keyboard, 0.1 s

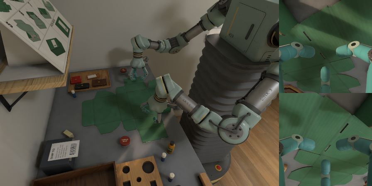R -2 627 827, -2 98 -21, 28 -20 -94, 40, tips 0 -28 133, 24 14 132, -24 14 132. L 83 626 522, -13 98 16, 25 19 -95, 40, tips 0 28 133, 24 -14 133, -24 -14 133. Base. Camera 696, 2 67 74, 100 -2 0

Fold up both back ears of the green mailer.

R> a20 f8 s4 L> a20 f9 s8
